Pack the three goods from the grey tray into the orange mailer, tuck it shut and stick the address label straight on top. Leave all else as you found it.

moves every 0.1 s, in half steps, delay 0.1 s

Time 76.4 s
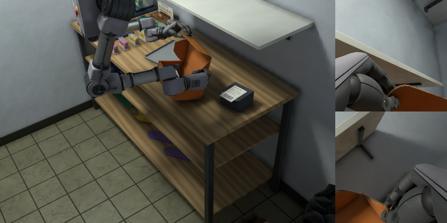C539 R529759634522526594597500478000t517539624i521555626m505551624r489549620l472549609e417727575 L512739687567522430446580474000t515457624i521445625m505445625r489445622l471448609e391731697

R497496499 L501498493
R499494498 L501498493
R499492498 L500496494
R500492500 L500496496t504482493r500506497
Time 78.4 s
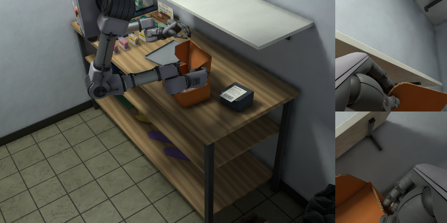C539 R524758636506530595600500494012t515532624i522562627m505557623r489553620l471553609e419728572 L511739686567523429446580474000t515457624i521444625m505445625r489447621l471448609e391731696

R487498512491476499500t499501499i500501498m500504501r499506501l499505500
R488498513491476499500t500497499i500503497m500508501r499510501l498511500
R489498515489474500500t500497500i500502498m500505501r499507501l498508500
R490498519488474498500t501494501i500504499m500507501r499507501l499507500
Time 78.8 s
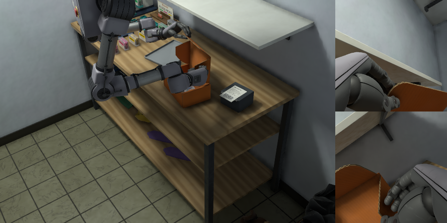C539 R521758638490537592599500511019t515530623i522566624m505563624r488563621l469562609e424730570 L511739686567523429445580474000t515457624i521444625m505445625r489448621l471448609e391731696

R493498520490474497500t500493501i501506500m500507501r499507500l498508500
R501498504493480499500t500495501i501506501m500505501l498507500
R515498477496486500500
R526500442t500498500i500504501m500502500r500503500l499503500
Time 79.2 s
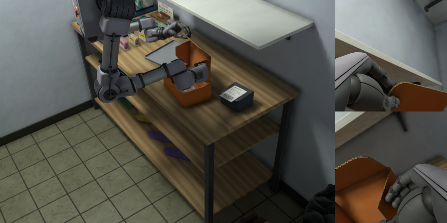C539 R521757639477542588597500525031t515524625i523571624m505570626r487569621l467570609e430731566 L511739686567523429445580474000t515457624i521444625m505445625r489448621l471448609e391731696

R535500419
R538500418503500497500
R541498436506502493500t500498500m500502500r500502500l500502500
R543496474513506484500i500499501
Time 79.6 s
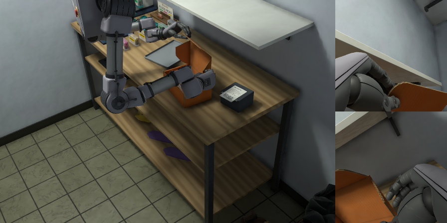C539 R529757623477541588597497526035t515522624i523574625m505572625r487572621l467572609e441727543 L512739685567523429445580474000t515457624i521444625m505445625r489448621l471448609e392731696

R545496510519508477500
R545494532522510474500l500501500
R546492533520508475500t500498500i500501500m500501500r500501500l500502500
R536494526515506479500m500502500r500502500
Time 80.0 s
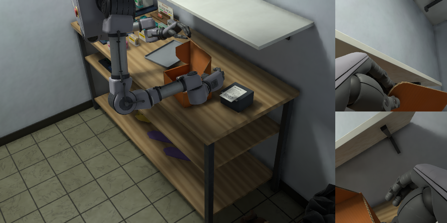C539 R539755627489531594596478519037t515521624i523573626m505573626r487573622l466574609e448729546 L512739686567523429445580474000t516457624i521444625m505446625r489448621l471448609e392731696

R526498517511506485500
R512500508508504493500
hold
hold
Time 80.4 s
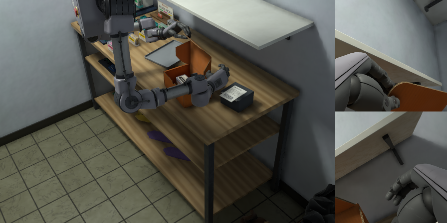C539 R542755630494526596594470514040t514520624i523575626m505575626r487575622l466575609e452730548 L512739686567523429445580474000t516457624i521444625m505446625r489448621l471448609e392731696

R498500501
Lt501487495i499510496m500504498r500502499
Lt500496499i500503499m500501500r500501500
Lt500501500i500499500m500499500r500499500
Ll500499500
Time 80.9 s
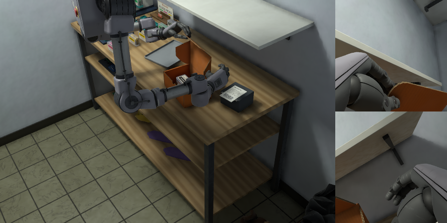C539 R542755630494526596594470514040t514520624i523575626m505575626r487575622l466575609e451730548 L512739686567523429445580474000t515459625i521443625m505445625r489448621l471448609e392731696

Li500499500m500499500r500499500l500498500
Lt500500499i500499500m500499500r500498500
Lt500502500i500497500m500497500r500497500l499496500
Lt500509500i501494500m500493500r499492500l499495500
Lt500512500i501491500m500490500r499491500l497487500
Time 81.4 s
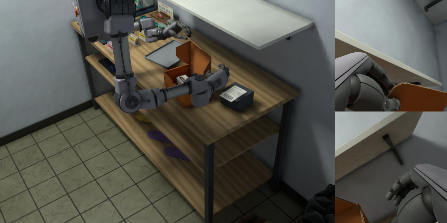C539 R542755630493526596594470515040t514520624i523575626m505575626r487575622l466575609e451730548 L512739686567523429446580474005t515461624i522440625m505442625r488445621l470445609e392731696

Lt500510500r499490500
Li500497500
Li500501500
L499500503i500501500
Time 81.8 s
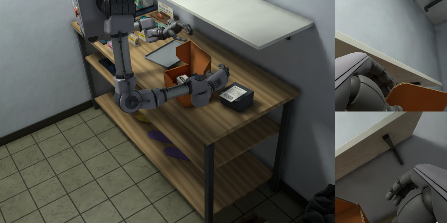C539 R542755630493526596594470515040t514520624i523575626m505575626r487575622l466575609e451730548 L512739686567523429446580474024t515472624i522433625m505433625r487434621l468433609e392731696

L494500513
L488502524
L484502535
L481504540t500502500i500498500m500498500r500498501l500498500
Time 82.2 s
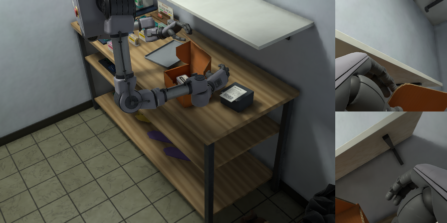C539 R542755630493526596594470515040t514520624i523575626m505575626r487575622l466575609e451730548 L510739689567523429446580474024t515473624i522434625m505433625r487433621l468433609e390729701

L484508541496498506500t500506500i501495500m500495500r500495501l499494500
L490514540492492512500t500509500i501492500m500492500r499492500l498491500
L495520536487488520500t500508500i501492500m500493500r499493500
L498524533484486526500l499496500
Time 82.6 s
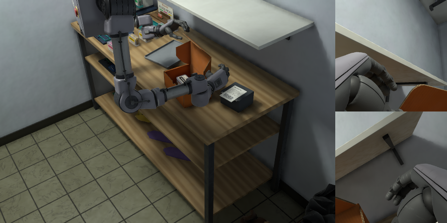C539 R542755630493526596594470515040t514520624i523575626m505575626r487575622l466575609e451730548 L507742698568524431442575469038t515480624i523427625m505427625r487427622l466426609e386726707

L500526528481484527500t500502500i500498500r500498500
L502526521483482526500
L503526512480482525500
L502526506479480523500
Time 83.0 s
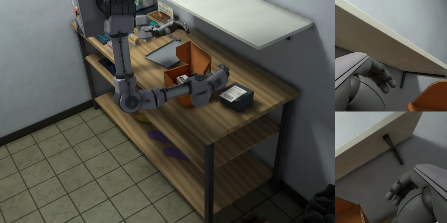C539 R542755630493526596594470515040t514520624i523575626m505575626r487575622l466575609e451730548 L507747703571528435433558453044t515483624i523424625m505424625r487424622l466423609e382726706

L503524501478480520500
L504522500474480517500
L506520498474480515500
L505518496475480514500
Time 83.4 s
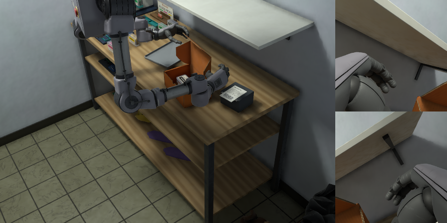C539 R542755630493526596594470515040t514520624i523575626m505575626r487575622l466575609e451730548 L508752704575527440434539435044t515483624i523424625m505424625r487424622l466423609e381728695

L506514493483486511500
L505510491490492506500
L503506497495496504500
hold
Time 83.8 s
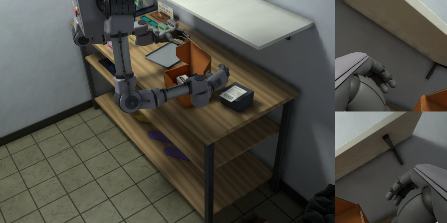C539 R542755630494526596594470514040t514520624i523575626m505575626r487575622l466575609e451730548 L510754703579526444438527426044t515483624i523424625m505424625r487424622l466423609e383730684

hold
hold
R504500500t501501500i500498500m500498500r500498500l500499500 L501500497
R507500501497498499500
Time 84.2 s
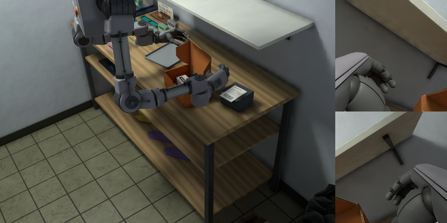C539 R542755630493526596594470515039t515520624i523574626m505574626r487575622l466575609e452730548 L510755703579526444438526426044t515483624i523424625m505424625r487424622l466423609e383730684

R507500506498496501500 L503500492501496497500
R502498510499494503500t500498500i500502500m500502500r500502500l500501500 L507500486501494497500t500498500i500502500m500501500r500501500l500501500
R495498515497490503500i500503500m500503500r500503500l500502500 L509500479501496497500t500496500m500500501
R488498518495486504500t500499500i500501500m500501500r500501500l500501500 L508500477501502497500t501489498i500505499m500502500r500503500l501503500
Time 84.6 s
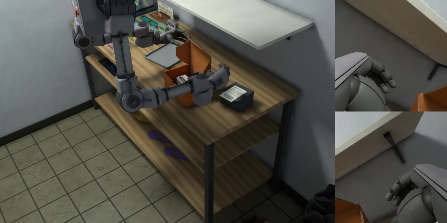C539 R543755632489527596594471519040t515519624i523575626m505575626r487575622l466575609e453730550 L511755700581525446441527424041t515481624i523425625m505424625r487424622l466424609e384730680

R485498523496484506500t500497500i500503500m500503500r500503500l499503500 L510500481504514499500t500498500i500502500m500502500
R484500524498484505500t500498500i500501500m500501500r500501500l500501500 L509500486506526500500t500494499i500504499m500503499
R486500525497484503500t500495500i500504500m500503500r500504500l499504500 L513498488506534500500t500505501i500500501m500501500
R487500522496484501500 L512498491504536500500
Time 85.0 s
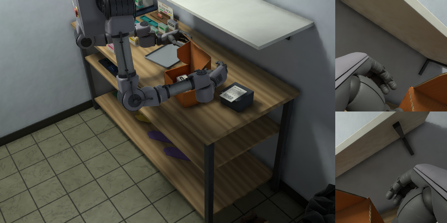C539 R539755637477529593592475531045t515517624i523577626m505577626r487577622l466578610e454731554 L513755696571527435430530435032t515474623i523429625m505427625r487427622l466426609e387731685

R489500522498484501500t500496500r500502500 L512500491503536503500t500507501
R492498523498486501500 L512500491503536503500t500505501
R494498522498486501500 L513500490503536503500
R496500521500484500500 L512498493505536502500
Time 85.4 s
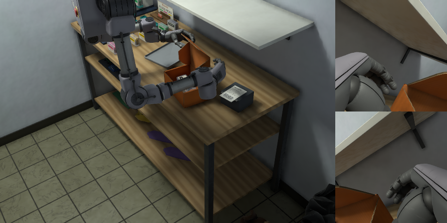C539 R537755641467530589588476541050t514513624i523579626m505578626r486579622l465580609e457732559 L514755693552529420415531456039t515481625i523428626m505427625r487427622l466426609e395732694

R496500523499484498500 L513498490505538502500
R494498522499484496500t501502500i500498500m500499500r500498500l500499500 L511498489504536500500
R490500517501486493500t501505500l500498500 L506500489506532498500
R487502510504488490500t501511499i500495499m500497499 L497502488508526493500t501497499i500501499m500501500r500502500l500502500
